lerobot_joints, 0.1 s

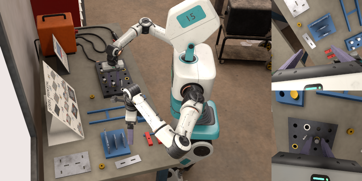R joints 100 32 -104 90 -81 82 -52, 499 -150 40, 0 0 -100, 94 33 0, 40. L joints 105 78 -78 120 107 -112 46, 337 355 178, 0 0 -100, 0 -100 0, 128. Torso joints 310. Base. Camera 258 1327 1308, 5 -75 -66, -100 -8 2
{"right_j1.pos": 100.4, "right_j2.pos": 31.6, "right_j3.pos": -103.8, "right_j4.pos": 90.1, "right_j5.pos": -80.9, "right_j6.pos": 81.9, "right_j7.pos": -52.4, "right_grip.pos": 31, "left_j1.pos": 105.5, "left_j2.pos": 77.8, "left_j3.pos": -78.1, "left_j4.pos": 119.9, "left_j5.pos": 107.4, "left_j6.pos": -111.6, "left_j7.pos": 45.9, "left_grip.pos": 100, "t1.pos": 310.2, "forward.pos": 0.0, "left.pos": 0.0, "turn_left.pos": 0.0}

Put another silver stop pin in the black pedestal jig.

{"right_j1.pos": 100.4, "right_j2.pos": 31.7, "right_j3.pos": -103.8, "right_j4.pos": 90.2, "right_j5.pos": -81.0, "right_j6.pos": 81.9, "right_j7.pos": -52.4, "right_grip.pos": 31, "left_j1.pos": 105.5, "left_j2.pos": 77.8, "left_j3.pos": -78.1, "left_j4.pos": 119.8, "left_j5.pos": 107.4, "left_j6.pos": -111.6, "left_j7.pos": 45.9, "left_grip.pos": 100, "t1.pos": 310.3, "forward.pos": 0.0, "left.pos": 0.0, "turn_left.pos": 0.0}
